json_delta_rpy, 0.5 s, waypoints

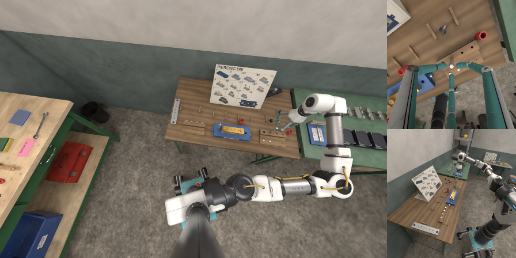R 308 -666 138, 0 1 -100, -99 -11 0, 29, tips 0 -21 199, 18 10 200, -18 11 199. Base. Camera 130 -27 941, 36 -9 -93, -26 -97 -1

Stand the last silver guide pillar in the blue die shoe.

{"arm": {"position": {"x": 0.2, "y": -0.1, "z": -81.3}, "rotation": {"roll": -0.2, "pitch": 0.0, "yaw": -0.1}, "thumb": {"thumb_x": 0.0, "thumb_y": -0.1, "thumb_z": 0.0}, "index": {"index_x": 0.1, "index_y": 0.0, "index_z": -0.1}, "middle": {"middle_x": 0.0, "middle_y": 0.1, "middle_z": -0.1}}, "base": {"forward": 0.1, "left": -0.1, "turn_left": 0.0}}
